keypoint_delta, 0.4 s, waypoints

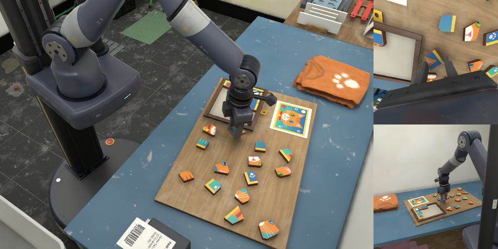R 150 740 632, 0 100 0, 16 0 -99, 40. Base. Camera 798, 0 75 66, 100 0 0

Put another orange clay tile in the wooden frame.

R540495560477500486523500514 B500500500
